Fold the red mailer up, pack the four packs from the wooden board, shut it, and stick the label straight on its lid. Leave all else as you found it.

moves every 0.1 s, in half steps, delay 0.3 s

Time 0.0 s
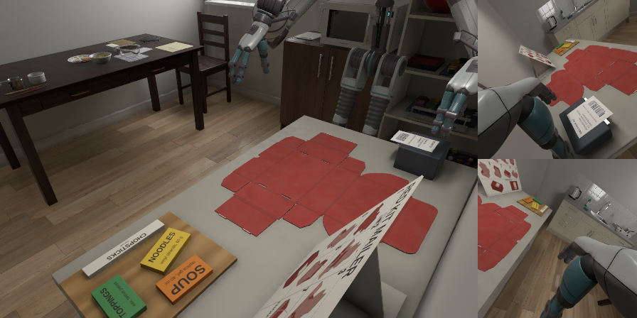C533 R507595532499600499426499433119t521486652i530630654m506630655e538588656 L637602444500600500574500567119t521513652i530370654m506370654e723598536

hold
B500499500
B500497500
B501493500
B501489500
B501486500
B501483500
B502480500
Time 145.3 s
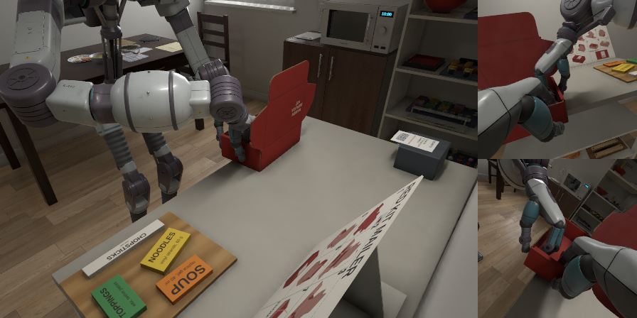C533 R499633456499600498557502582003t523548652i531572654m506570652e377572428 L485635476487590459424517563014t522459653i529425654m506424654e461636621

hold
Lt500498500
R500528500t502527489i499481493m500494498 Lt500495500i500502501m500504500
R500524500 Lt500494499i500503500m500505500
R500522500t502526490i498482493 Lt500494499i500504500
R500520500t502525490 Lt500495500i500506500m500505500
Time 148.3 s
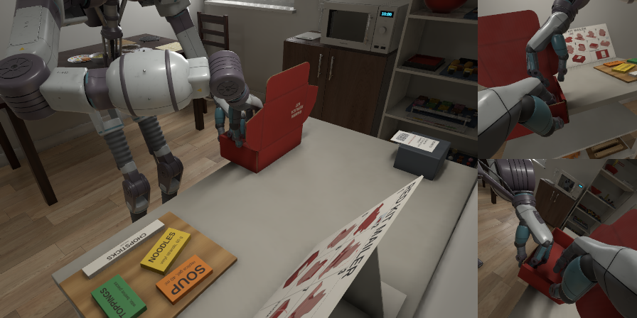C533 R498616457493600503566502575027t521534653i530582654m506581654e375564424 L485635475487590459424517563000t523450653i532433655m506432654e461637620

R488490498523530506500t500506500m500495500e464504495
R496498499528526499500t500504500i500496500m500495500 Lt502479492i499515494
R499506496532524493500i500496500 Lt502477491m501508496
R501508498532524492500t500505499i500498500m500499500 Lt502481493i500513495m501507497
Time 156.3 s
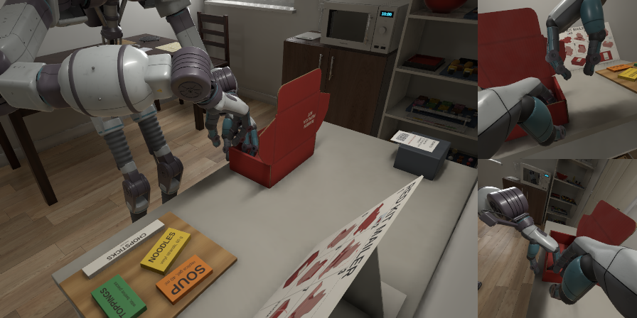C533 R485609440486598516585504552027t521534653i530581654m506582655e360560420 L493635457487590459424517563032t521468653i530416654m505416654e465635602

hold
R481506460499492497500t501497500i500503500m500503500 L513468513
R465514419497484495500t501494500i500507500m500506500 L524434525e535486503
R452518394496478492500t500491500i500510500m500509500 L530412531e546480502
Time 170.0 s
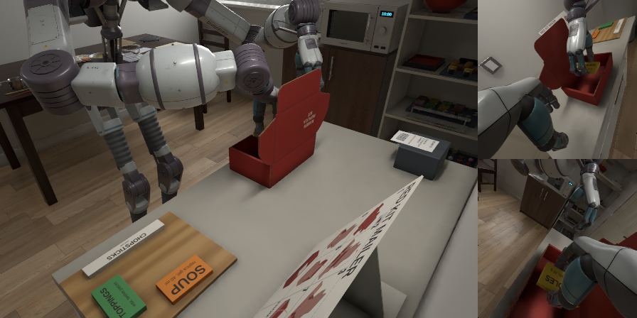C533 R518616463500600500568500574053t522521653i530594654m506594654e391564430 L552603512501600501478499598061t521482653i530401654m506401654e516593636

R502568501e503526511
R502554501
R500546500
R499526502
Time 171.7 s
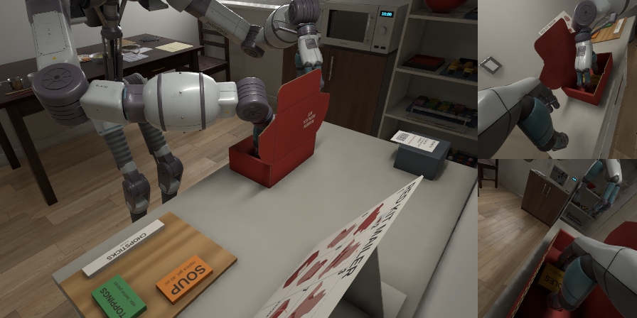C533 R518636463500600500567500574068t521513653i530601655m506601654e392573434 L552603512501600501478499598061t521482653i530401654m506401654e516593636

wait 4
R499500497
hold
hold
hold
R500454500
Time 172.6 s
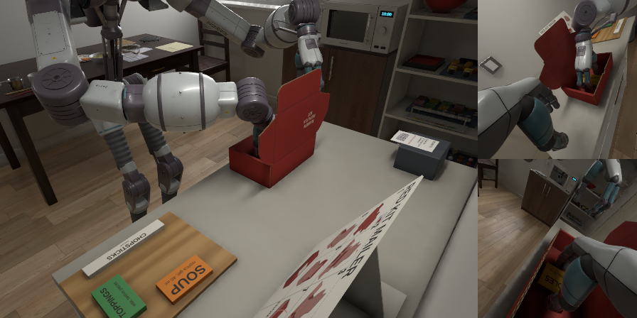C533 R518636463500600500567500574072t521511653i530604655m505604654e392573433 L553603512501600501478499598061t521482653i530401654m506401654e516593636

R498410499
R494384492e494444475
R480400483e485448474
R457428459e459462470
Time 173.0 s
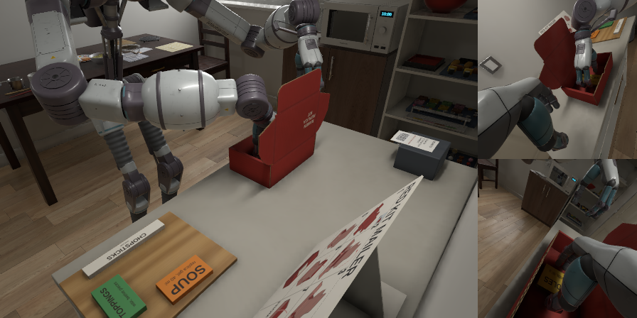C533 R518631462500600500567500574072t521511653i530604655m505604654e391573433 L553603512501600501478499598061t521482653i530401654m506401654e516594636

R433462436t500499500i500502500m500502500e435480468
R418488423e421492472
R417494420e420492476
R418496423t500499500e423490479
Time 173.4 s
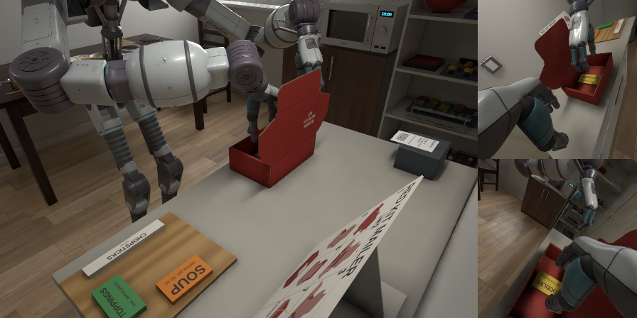C533 R512612457500600499567500574072t521511653i530604655m505604654e387563427 L553603512501600501478500598061t521482653i530401654m506401654e516593636

R420498423
R426498423499508502500
R434500426499518502500
R449502431499530502500
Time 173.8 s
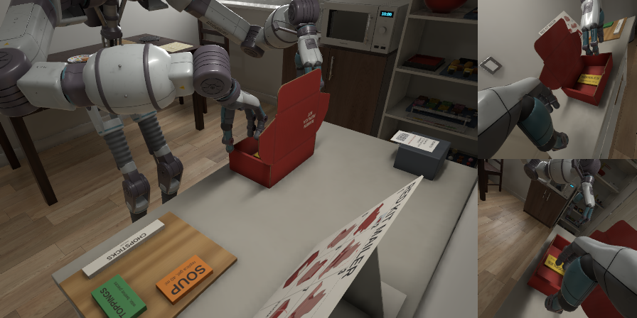C533 R495611441501600500567500574075t521510653i530606655m505606654e370561422 L552603512501600501478499598061t521482653i530401654m506401654e516593636

R465504432500536500500e441486493
R478506432500540500500
R485508430500540500500
R487510429499542502500
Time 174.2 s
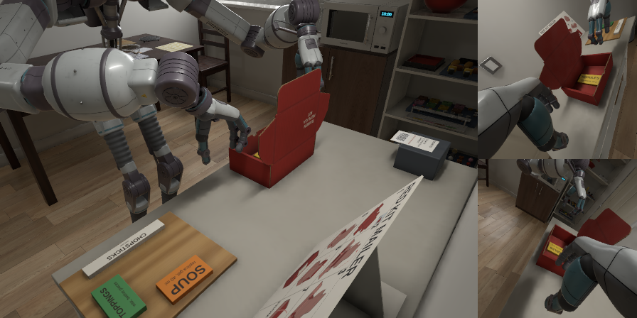C533 R482611426500600500577500563075t521510653i530606655m505606654e355560420 L552603512501600501478499598061t521482653i530401654m506401654e516593636

R489508429500542500500
R489508429498540499500
R489508429498540499500
R489508429498540499500e480488498
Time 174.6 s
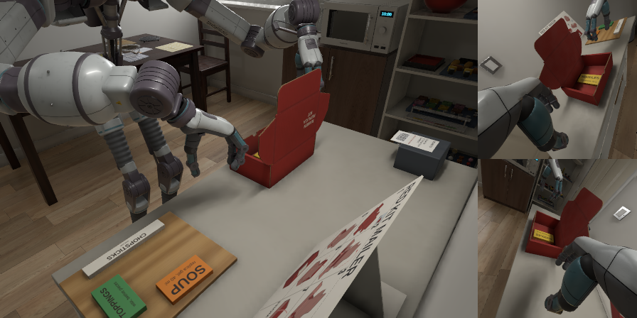C533 R479613412499600500592500538075t521510653i530606655m505606654e347558419 L553603512501600501478499598061t521482653i530401654m506401654e516593636

R490508427498542499500
R489508429498540499500
R489508429498540499500
R489508429498540499500
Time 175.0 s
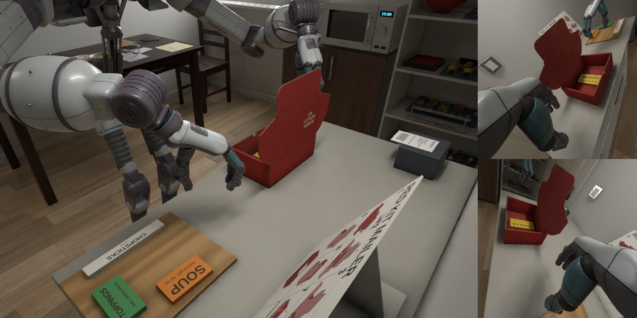C533 R477614397500600500599500511075t521510653i530606655m505606654e342556419 L552603512501600501478499598061t521482653i530401654m506401654e516593636

R489508429498542499500
R490510427498542499500
R489510429497540501500
R489510429497540501500e509494497
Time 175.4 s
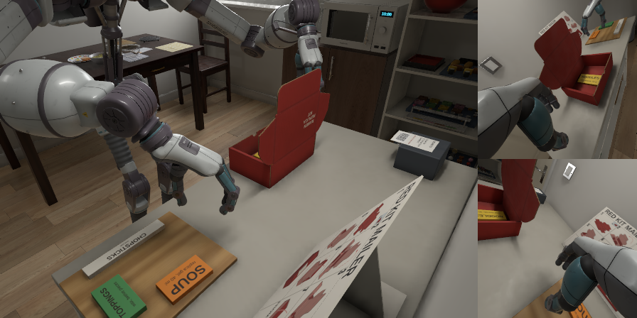C533 R475616382500600501598500482075t521510653i530606655m505606654e341555419 L552603512501600501478499598061t521482653i530401654m506401654e516593636

R489512431497540501500
R486522432498542499500
R486532439498540499500
R483550442497536501500
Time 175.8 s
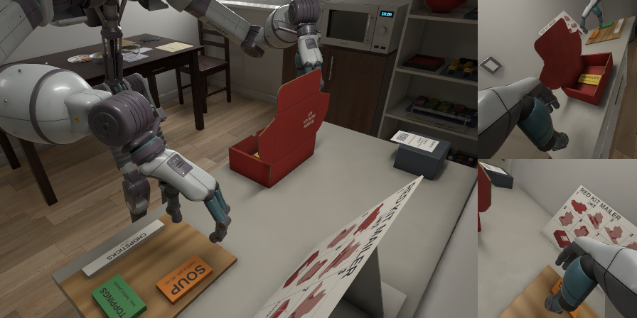C533 R472618368500600501589500454075t521510653i530606655m505606654e342555419 L552603512501600501478499598061t521482653i530401654m506401654e516593636

R483560450497528501500
R487546468497516501500
R497518489498506499500
R502498501
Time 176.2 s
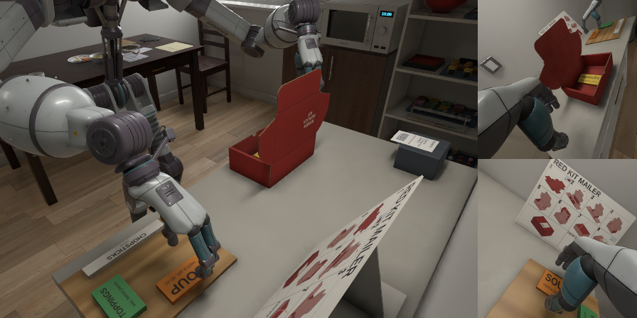C533 R469625355500600500574500432075t521510653i530606655m505606654e345557419 L552603512501600501478499598061t521482653i530401654m506401654e516593636

hold
hold
hold
R500504500
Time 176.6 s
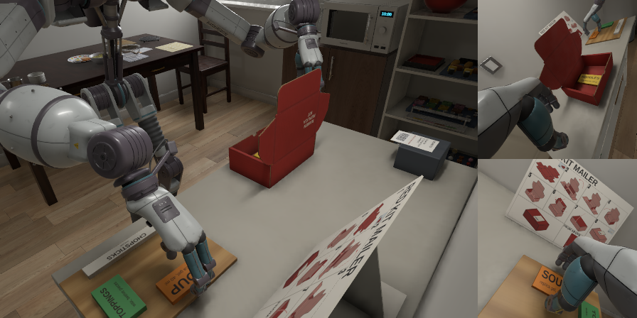C533 R468629352500600500570500429075t521510653i530606655m505606654e346560420 L553603512501600501478499598061t521482653i530401654m506401654e516593636

R500508500
R498510499
R499510497
R499512497
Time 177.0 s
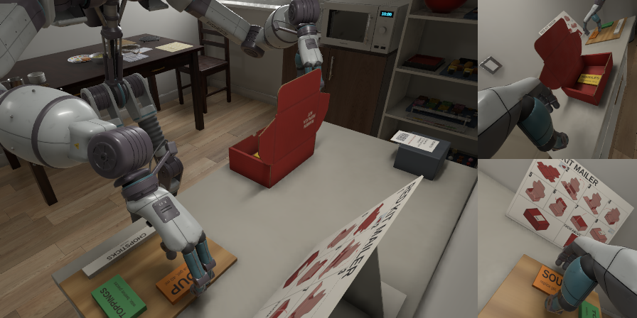C533 R468630352500600500570500429075t521510653i530606655m505606654e346560420 L553603512501600501478499598061t521482653i530401654m506401654e516593636

R499512497
R496512499
R497510497
R499512497
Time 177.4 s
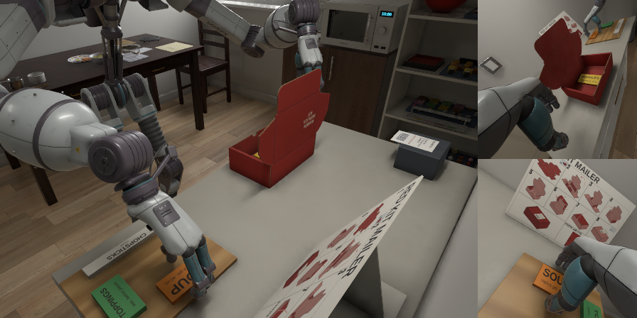C533 R468632352500600500570500429075t521510653i530606655m505606654e346561420 L552603512501600501478499598061t521482653i530401654m506401654e516593636

R499512497
R498510499
R498510499
R500500500
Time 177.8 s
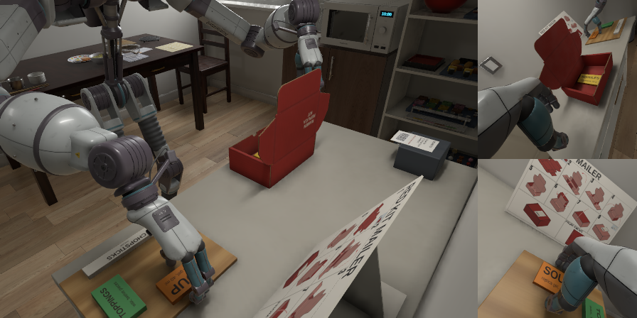C533 R467634351500600500570500429075t521510653i530606655m505606654e346562420 L552603512501600501478499598061t521482653i530401654m506401654e516593636

hold
hold
hold
hold
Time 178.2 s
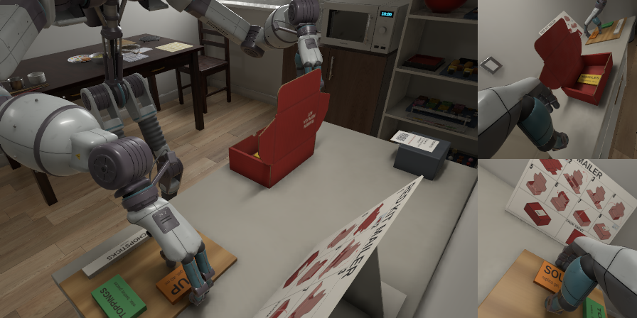C533 R467635352500600500570500429075t521510653i530606655m505606654e347562420 L552603512501600501478499598061t521482653i530401654m506401654e516593636

hold
Rt500503500i500496500m500497500
Rt500507500i500493500m500493500
Rt500510500i500490500m500490500
Rt500511500i500489500m500489500
Rt500510500i500489500m500501500
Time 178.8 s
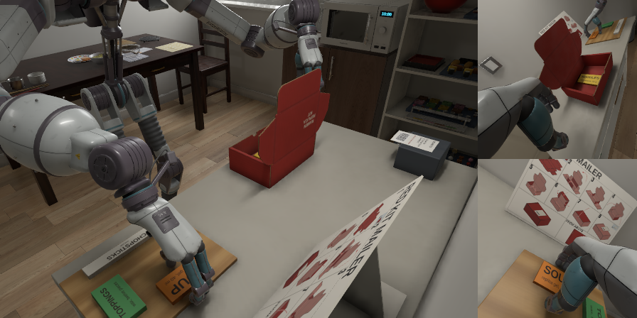C533 R467635351500600500570500429075t521510653i530605655m505605654e346562420 L552603512501600501478499598061t521482653i530401654m506401654e516593636

Rt500510500i500495500
Rt500500499i500499500m500498500
R500502500t500503499i500497499m500494499
Rt501507499i499493499m500492499
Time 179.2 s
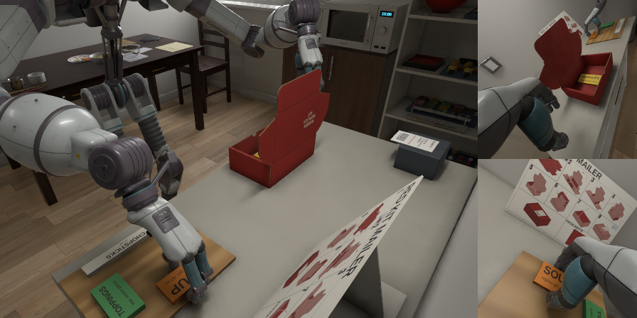C533 R467635351500600500570500429056t521519654i530593655m505598655e346562420 L553603512501600501478499598061t521482653i530401654m506401654e516593636

Rt501510499i499492499
Rt501512499i500492499m500494499
Ri500492499m500494499
hold
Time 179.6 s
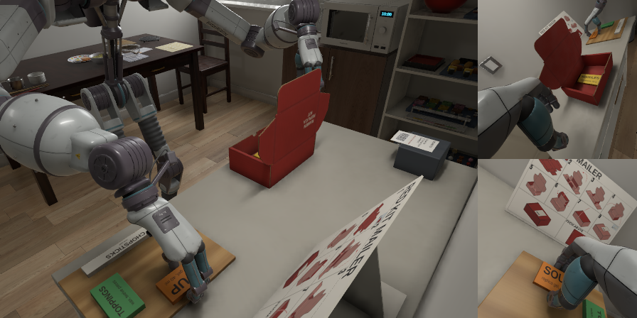C533 R467635351500600500570500429055t521520653i530592655m505598655e346562420 L553603512501600501478499598061t521482653i530401654m506401654e516593636

Ri500491499
hold
R500480506500498500500
R499444515500492500500
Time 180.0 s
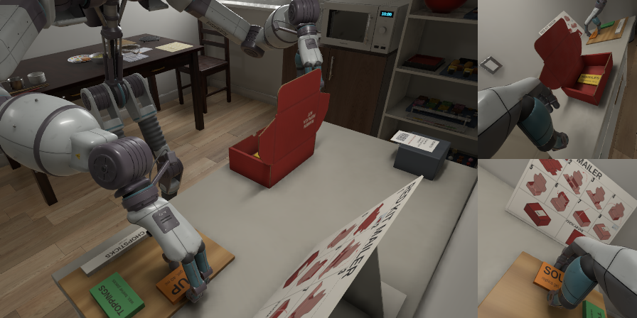C533 R467635352500600500570500429052t521521653i530592655m505596655e346562420 L553603512501600501478499598061t521482653i530401654m506401654e516593636

R501424530500482500500
R499438548500470500500
R499464563500462500500
R498474565502458501500
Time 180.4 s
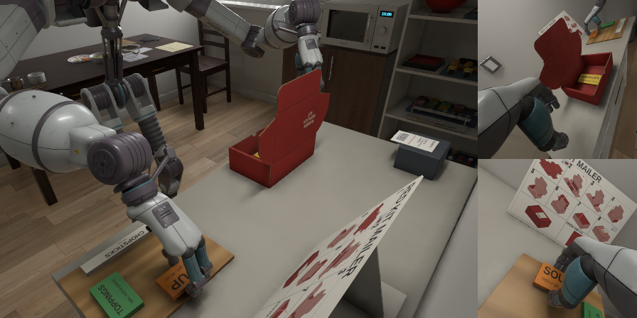C533 R467630353500600500572500431051t521521653i530591655m505593654e345560420 L553603512501600501478499598061t521482653i530401654m506401654e516594636

R500476565502456501500t502511499m500499500e473484498
R499478567503456499500e477484499
R501478568503458499500
R503476568503458499500
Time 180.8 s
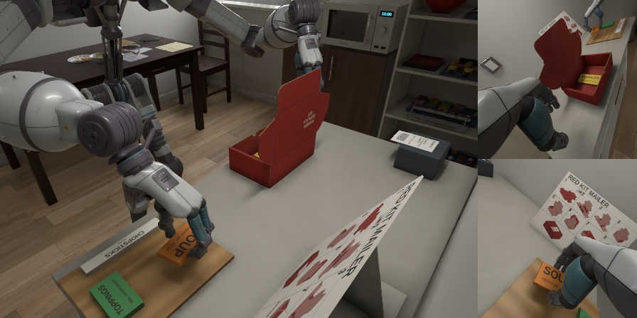C533 R467620364500600499587500450051t521521653i530591655m505593654e338557419 L552603512501600501478499598061t521482653i530401654m506401654e516593636

R507482570502458501500
R512486567502458501500
R518490567502456501500
R524494569502456501500
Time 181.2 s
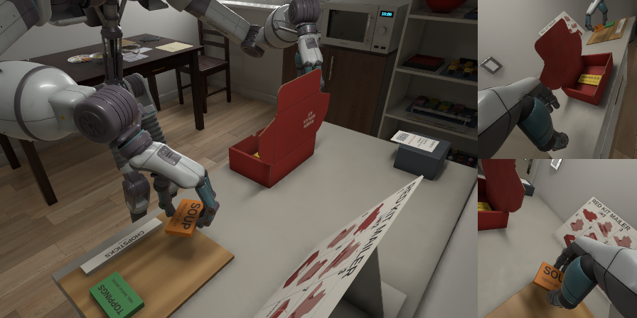C533 R467616378500600499598500478051t521521653i530591655m505594654e334554419 L552603512501600501478499598061t521482653i530401654m506401654e516593636

R526494569504458501500
R526494567502458501500e535506497
R525496565502458501500e537504497
R525496565502458501500
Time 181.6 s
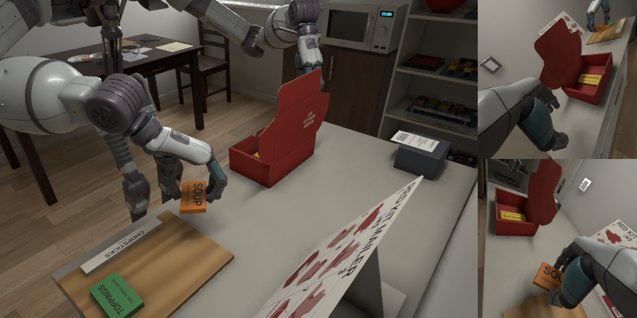C533 R470614391500600499600500508051t521521653i530591655m505594654e336556419 L552603512501600501478499598061t521482653i530401654m506401654e516593636

R525492565502458501500
R526494567502458501500
R524496567502458501500
R525494565502458501500
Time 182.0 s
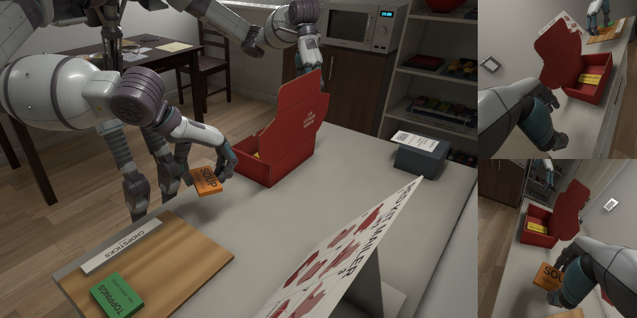C533 R475613405500600499593500537051t521521653i530591655m505594654e343557419 L553603512501600501478499598061t521482653i530401654m506401654e516593636

R530496569502462501500e554504503
R538496576502468501500e556502503
R554496581500480500500t503511499i499491498e563506508
R571498580500490500500e572508511
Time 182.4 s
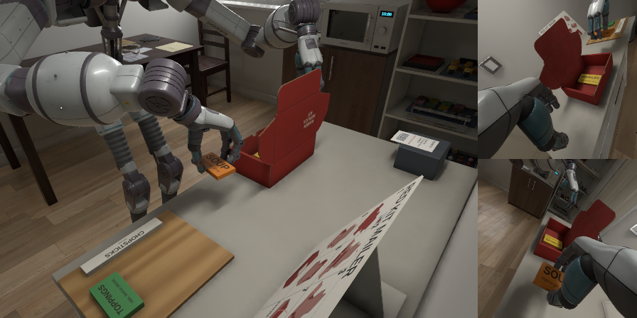C533 R480611419500600500578500563051t521521653i530591655m505594654e352559420 L553603512501600501478499598061t521482653i530401654m506401654e516593636

R584500578
R588502577
R590500573500502500500
R590500573e586502526
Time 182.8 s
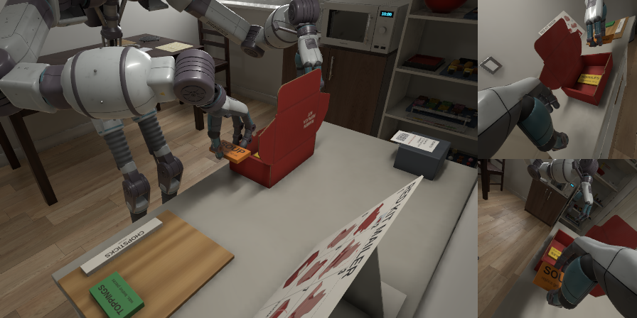C533 R491611434500600500567500574051t522521653i530591655m505593654e365560421 L552603512501600501478499598061t521482653i530401654m506401654e516593636

R584510572e583502529
R577526567t500511498e576510531
R557532550
R527522526
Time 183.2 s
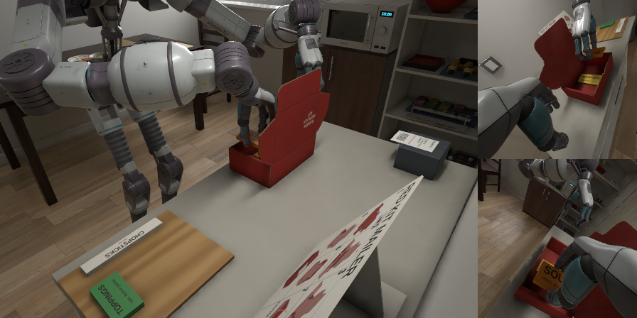C533 R509611450499600500567500574051t523521653i530592655m505593654e383562426 L553603512501600501478499598061t521482653i530401654m506401654e516593636

hold
hold
R496500499
hold
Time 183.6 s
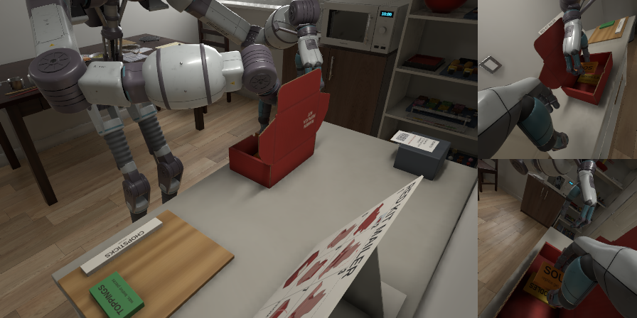C533 R521616460499600500567501574051t522521653i530592655m505593654e395564431 L553603512501600501478499598061t521482653i530401654m506401654e516594636

hold
R502500501
hold
hold
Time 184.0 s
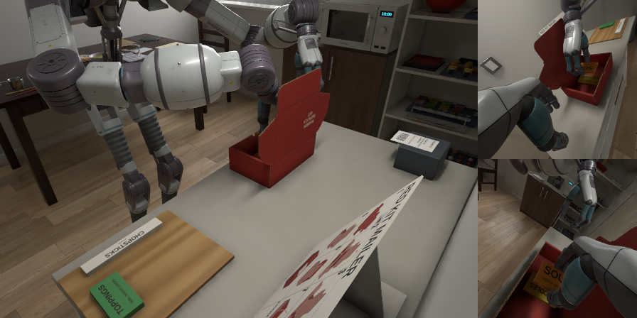C533 R521616460500600500567500574051t522521653i530592655m505593654e394564431 L552603512501600501478499598061t521482653i530401654m506401654e516593636

R500500500
hold
R500506500
R500530500
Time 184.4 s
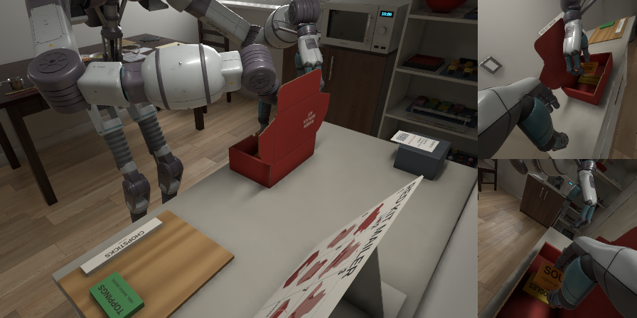C533 R521616460500600500567500574051t522521653i530592655m505593654e395564431 L552603512501600501478499598061t521482653i530401654m506401654e516593636

R500558500
R500566500
R500554500
R500542500
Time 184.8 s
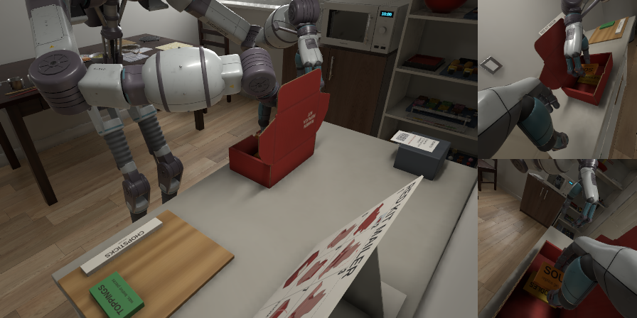C533 R521620460500600500567500574051t522521653i530592655m505593654e395565431 L552603512501600501478499598061t521482653i530401654m506401654e516593636

R499536502e501510504
R500522500
R500508500t501508499i500493499
R500500500t500503500i500498500m500499500
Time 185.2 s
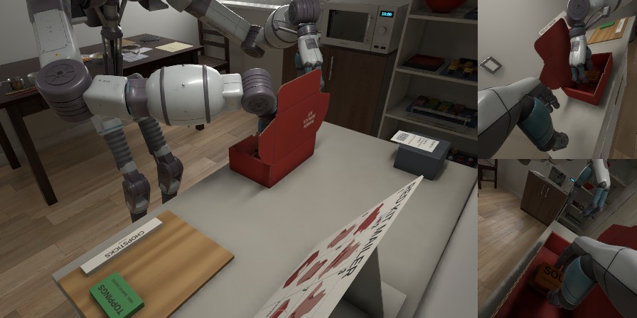C533 R521631460500600500567500574051t522521653i530592655m505593654e395571434 L553603512501600501478499598061t521482653i530401654m506401654e516593636

Rt500499500i500501500m500501500
hold
Rt500499500i500501500m500501500
Ri500501500m500502500
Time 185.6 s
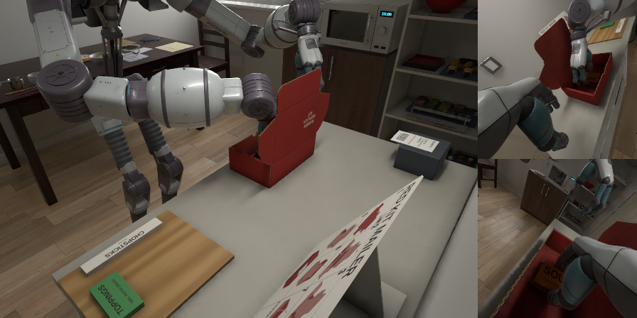C533 R521632460500600500567500574052t521520653i530592655m505594655e395572434 L553603512501600501478499598061t521482653i530401654m506401654e516593636

Rt500497500i500503500m500503500
Rt500494500i500508500m500507500
Rt500493500i500509500m500507500
Rt500496500
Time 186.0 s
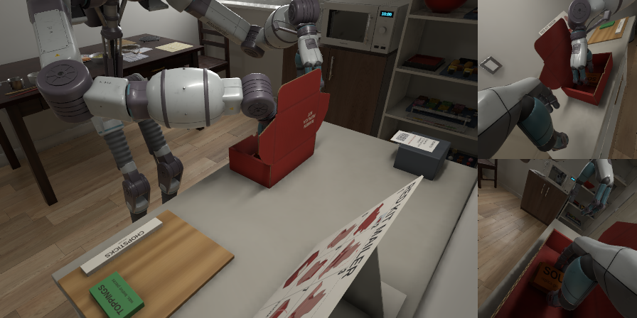C533 R521632460500600500567500574056t521519653i530594655m505595655e395572434 L553603512501600501478499598061t521482653i530401654m506401654e516594636

hold
hold
hold
hold
